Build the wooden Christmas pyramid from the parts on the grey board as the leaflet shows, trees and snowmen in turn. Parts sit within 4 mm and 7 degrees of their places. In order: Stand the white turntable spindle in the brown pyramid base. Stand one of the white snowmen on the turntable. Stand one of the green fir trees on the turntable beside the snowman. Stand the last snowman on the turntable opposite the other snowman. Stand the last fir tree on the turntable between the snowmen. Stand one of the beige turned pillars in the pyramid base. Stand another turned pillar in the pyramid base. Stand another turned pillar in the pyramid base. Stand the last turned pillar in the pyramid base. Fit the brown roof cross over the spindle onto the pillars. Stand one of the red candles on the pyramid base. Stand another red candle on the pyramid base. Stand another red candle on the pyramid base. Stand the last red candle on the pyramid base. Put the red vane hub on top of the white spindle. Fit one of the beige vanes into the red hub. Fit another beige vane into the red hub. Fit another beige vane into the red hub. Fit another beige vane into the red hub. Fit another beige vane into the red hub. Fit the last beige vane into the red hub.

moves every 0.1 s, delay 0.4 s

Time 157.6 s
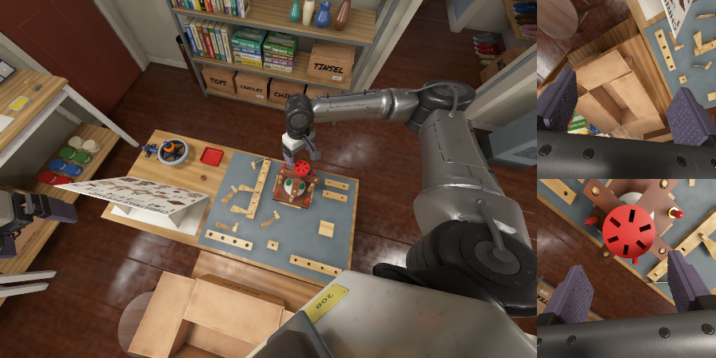C568 R527644324515597481417502444079e599587324 L395589255500600500582500557094e374555177 E465568

R484489541503519499500
R485489540503519499500
R487491535502516499500
R489493529502512500500
R492495519502508500500
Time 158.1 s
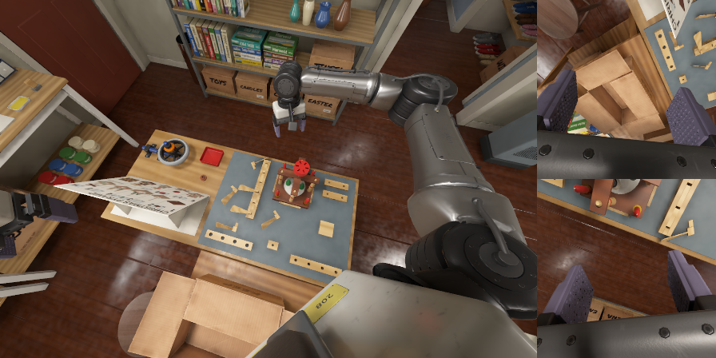C568 R518637346511597480403506476079e589585328 L395589255500600500582500557094e374555177 E465568

R497497509
hold
hold
hold
B502498503
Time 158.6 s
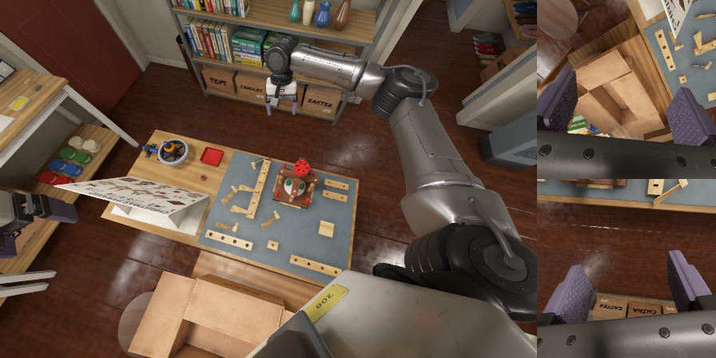C568 R512632365507598481400508506079e578583331 L395589255500600500582500557094e374555177 E465568

B507492512
B514483526
B522473541
B528463553
B532454563
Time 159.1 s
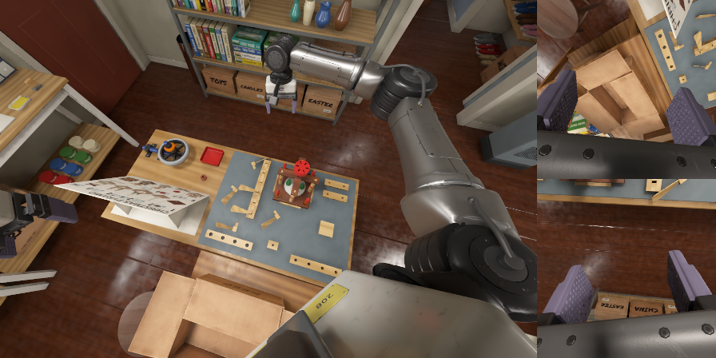C568 R511632366507598482401508506079e578583331 L395589255500600500582500557094e374555177 E465568

B534448570
B535443576
B532439578
B528438577
B523441572
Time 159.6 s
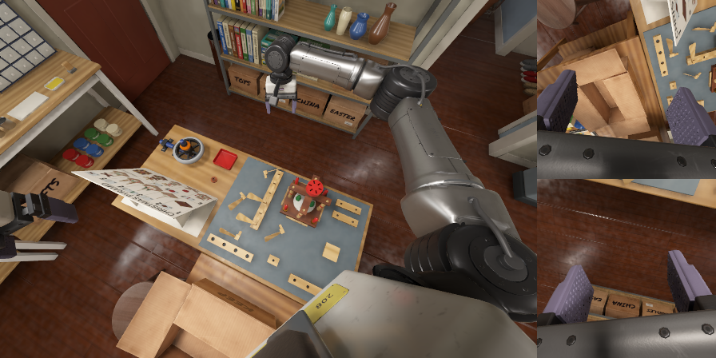C568 R509629373507598482400508503079e578580337 L396586259500600500580500559094e376552181 E465568

B518446565
B512453556
B508462545
B505474532
B502486518
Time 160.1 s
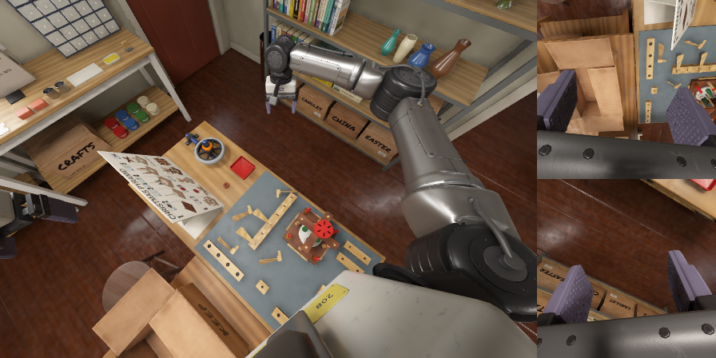C568 R508628373507598482400508503079e577580336 L395585259500600500581500559094e374552181 E465568

R499501499
hold
hold
hold
hold
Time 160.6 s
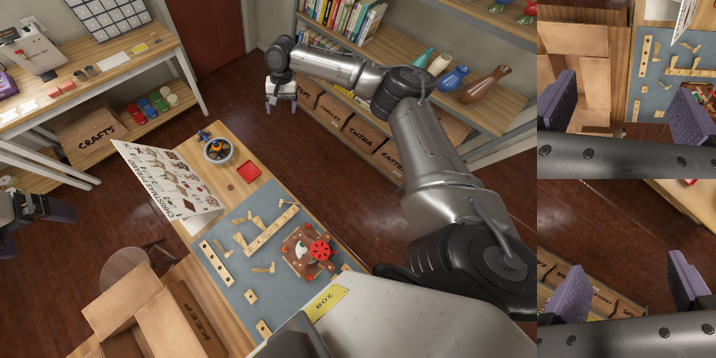C568 R511630373507598482400508504079e578581340 L396587260500600500581500558094e377553182 E465568

hold
R495506492500502498460
R490514483501504497460
R483523471501507495460
R480528464502509493500
R477532460502510491460
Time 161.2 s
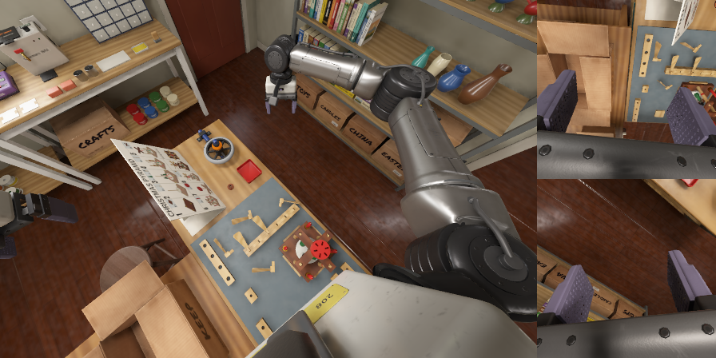C568 R511630373507598482400508505079e578581340 L396587261500600500581500558094e377553182 E465568

R477533459502511491460
R477533459502512491460
R477533458502513490466e471517496
R476533458503513490500
R476533458503513489500
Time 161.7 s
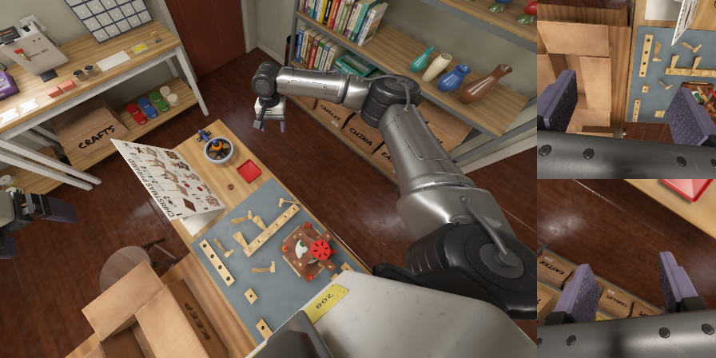C568 R503641359515597483403518517059e573587339 L396587261500600500581500558094e377553182 E465568

R477533458502514489500
R477532458502514490500
R477532458503513490500
R477533458503513490500
R476533458503513490500
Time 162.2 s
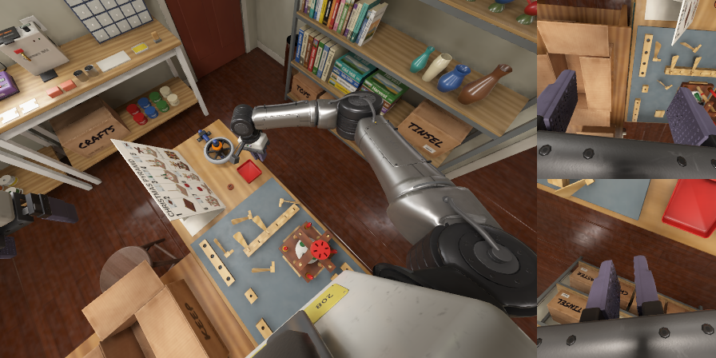C568 R491659337529594483414533539016e557597336 L396587261500600500581500558094e377553182 E465568

R476532458502512491500e461521475
R476532458502512491500
R476532458502512491500
R477531459503512490500
R478527463503512491500
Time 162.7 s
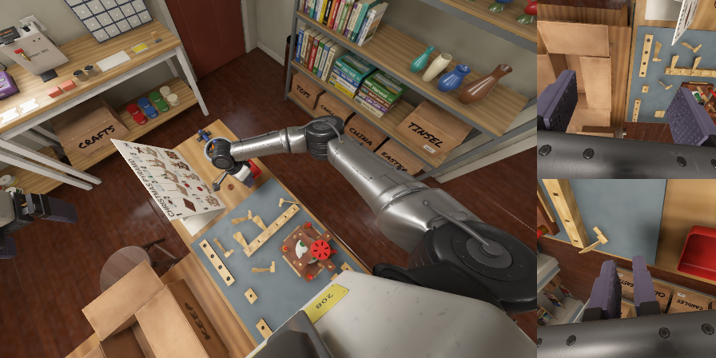C568 R479675315541589479433545560016e538610327 L396587261500600500581500558094e377553182 E465568

R483520473502511493500
R490513483502508494500
R496506492
hold
hold
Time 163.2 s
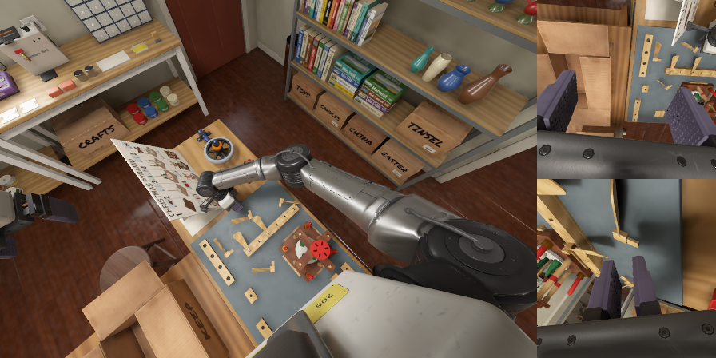C568 R467691294551582473456551574016e519621309 L396587261500600500581500558094e377553182 E465568

R500499501500501500500
hold
hold
R503505499502501501500
R507510497503502503500
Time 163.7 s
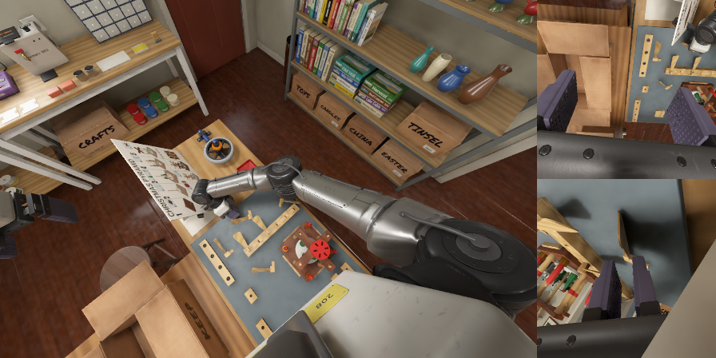C568 R465695289553580471464552578016e514623303 L396587261500600500581500558094e377553182 E465568

R510514494503502503500
R511515494
R509514494501501501500
R508512495
R505507497
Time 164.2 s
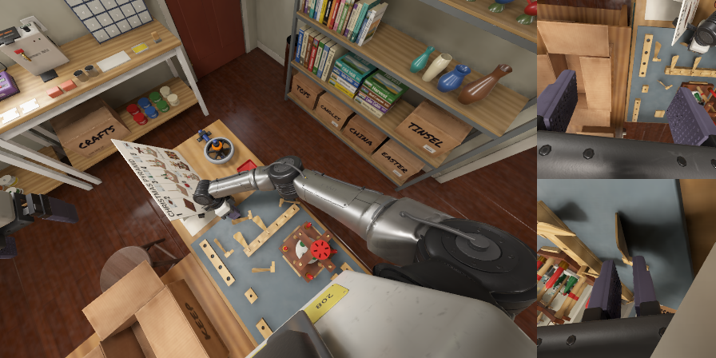C568 R466697289551581471465550579016e516624304 L396587261500600500581500558094e377553182 E465568

R502503499
hold
hold
R500500500500500500484
hold
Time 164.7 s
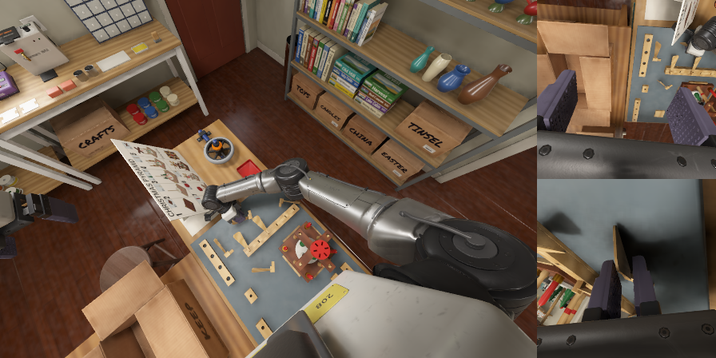C568 R470703286549583472466548581016e520627304 L396587261500600500581500558094e377553182 E465568

hold
hold
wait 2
R500495500
R500486500e502493510
R500475501
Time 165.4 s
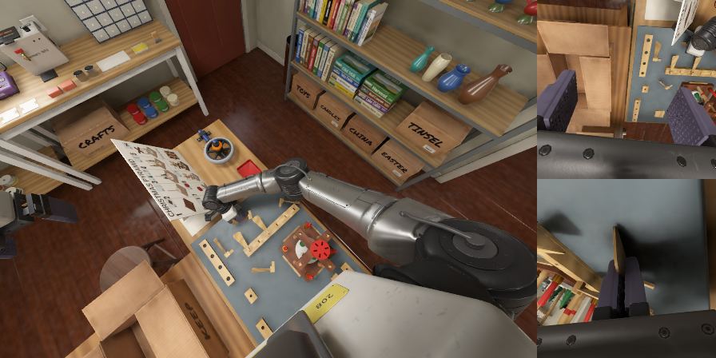C568 R470703286549583472466548581002e520627304 L396587261500600500581500558094e377553182 E465568

R500466502499500500500
R501458502497502500500
R502452503494503500500
R507452505489505501500
R512457505484508502500
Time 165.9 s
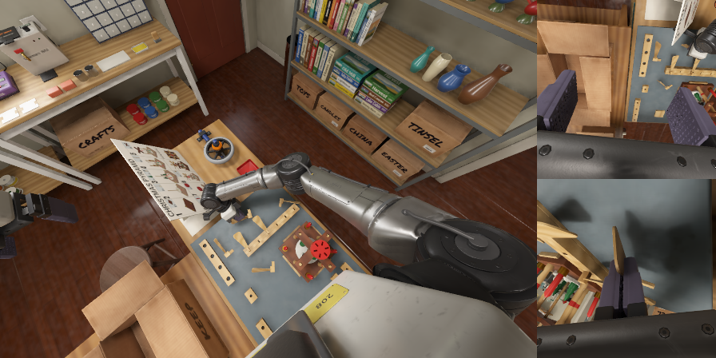C568 R470696286549583472466548581001e522625308 L396586261500600500581500558094e377553182 E465568

R520465503480511502500e537498519
R527473498476512502500e545504514
R533477493473513503500e553510509
R539477487472515503500
R542475483472515503500
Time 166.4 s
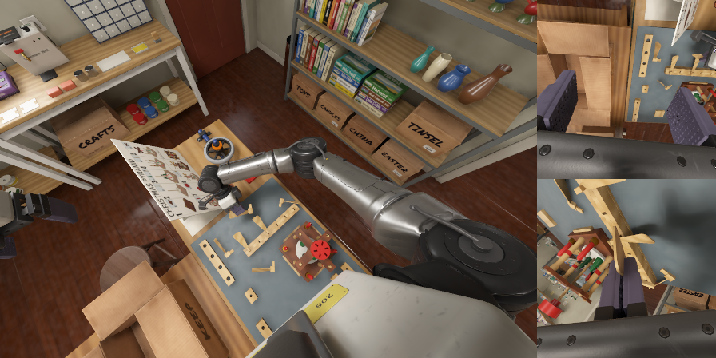C568 R474673288544577454471560574001e531619318 L396586261500600500581500558094e377553182 E465568

R543473481472515504500
R543472480472515504500
R543471480473515504500
R543470480473515504500
R542470480473515505500
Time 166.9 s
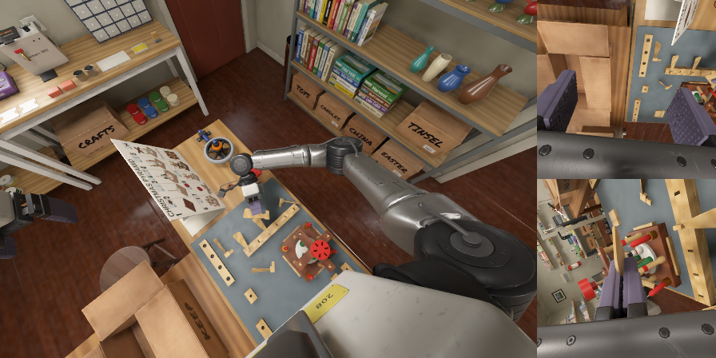C568 R492660283524549416482587545001e558624322 L396587261500600500581500558094e377553182 E465568

R542472481472515505500e561494480
R540475483472515505500
R535481486474515505500
R529489488477513504500
R523498490481511504500
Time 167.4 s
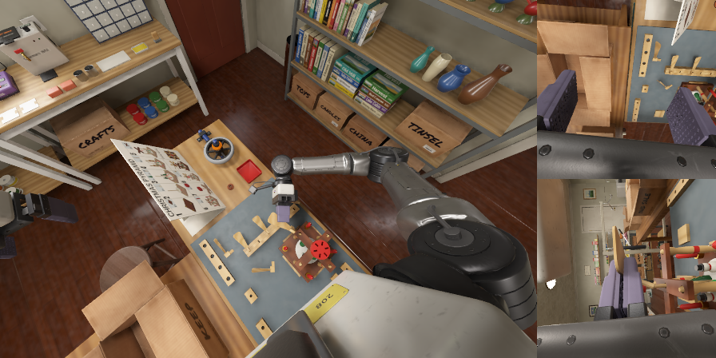C568 R514645273498506400481598506001e592626316 L396587261500600500581500558094e377553182 E465568

R517505492485508503500
R510507494490506502500
R504504497
R501501499
hold
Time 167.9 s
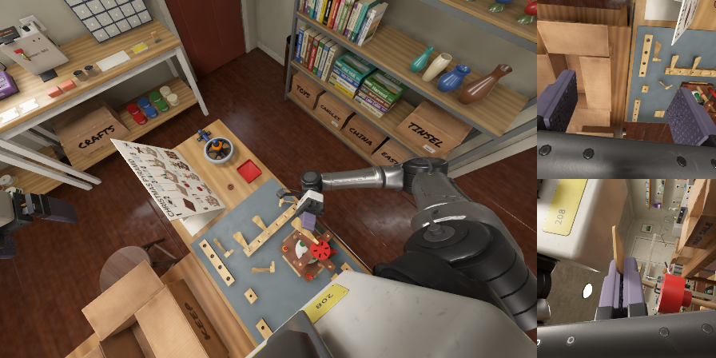C568 R529638267477466409472592473001e615623305 L396586261500600500581500558094e377553182 E465568

hold
R500500500499500501500
R501501501499500502500
R501501501500500503500
R501501501500500503500
R500501501500500503500
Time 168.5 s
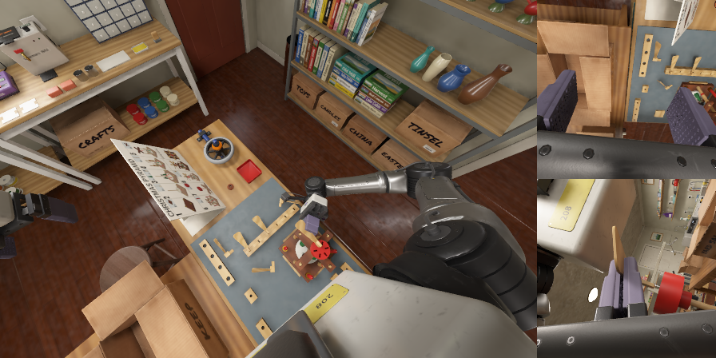C568 R531640266474460412470590469001e618624302 L396587261500600500581500558094e377553182 E465568

R501502501
R501503500500500501500
R500504500
R500504500
R500503500
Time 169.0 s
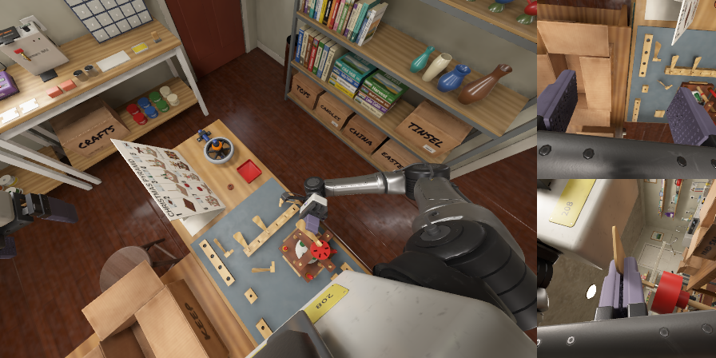C568 R532640266476458412465588468001e617625301 L396587261500600500581500558094e377553182 E465568

R500502500
hold
hold
hold
R500504499
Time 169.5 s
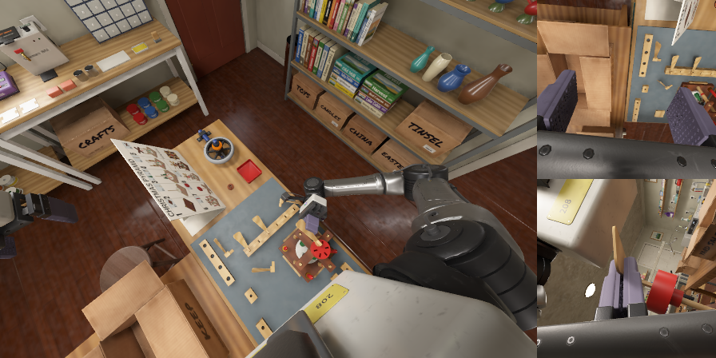C568 R532642266476458412465588468001e616626301 L396586261500600500581500558094e377553182 E465568

R500508498501499499500
R500509498
R499508500500500499500
hold
R500502500
hold
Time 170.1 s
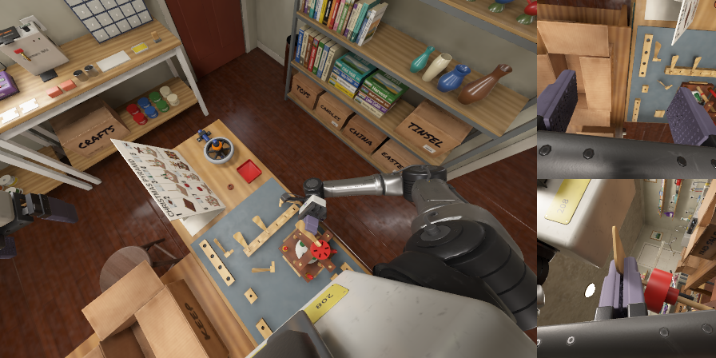C568 R532643266476458412465588468001e616626300 L396587261500600500581500558094e377553182 E465568

hold
R500500500500500500523
hold
hold
hold
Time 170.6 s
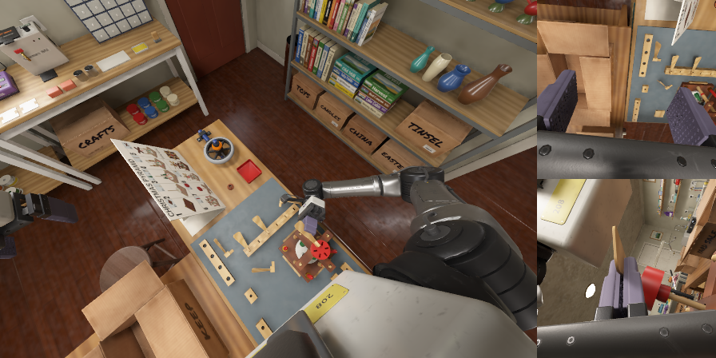C568 R532646266476459412466588468001e615627300 L396587261500600500581500558094e377553182 E465568

hold
hold
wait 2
R501501502
R503505510
R505509519502500500500
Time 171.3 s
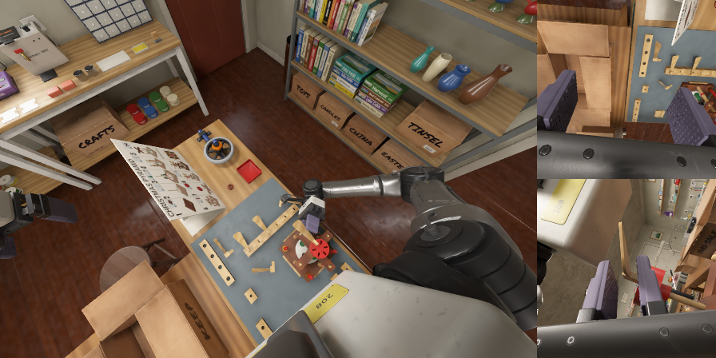C568 R532646266476459412466588468024e615627300 L396587261500600500581500558094e377553182 E465568

R506513524507501498500
R506516524513502496500
R504520521520504493500
R501523519525505491500e507480513
R499527518529505490500
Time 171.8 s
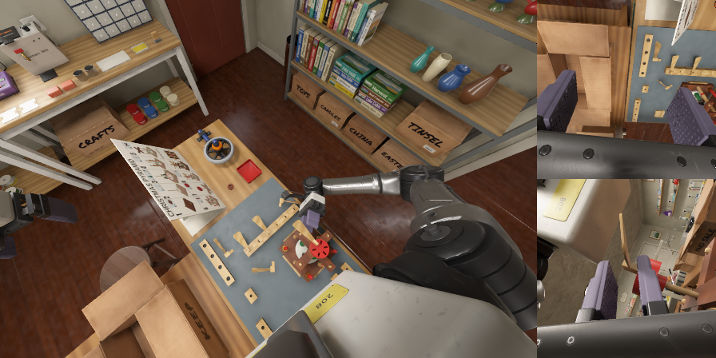C568 R533648271476460411466589470024e615627301 L396586261500600500581500558094e377553182 E465568

R499530519531505489500
R499532519532505489500
R499532521532506489500
R499532522532506489500
R500531523531506489500
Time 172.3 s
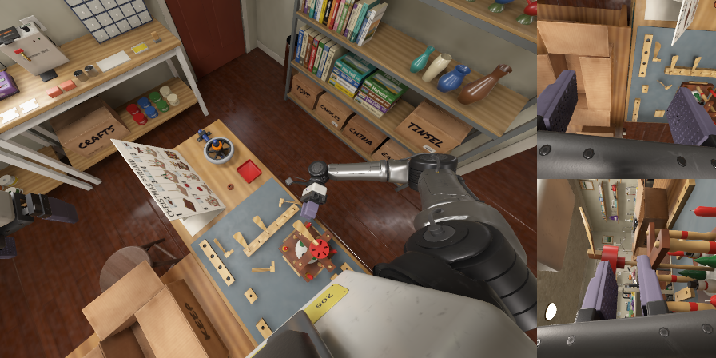C568 R534660282466502406478597510024e618619306 L396587261500600500581500558094e377553182 E465568

R500529523531505489500
R500528522531505489500
R501525520530505490500
R502521519527505491500
R501517517525504491500
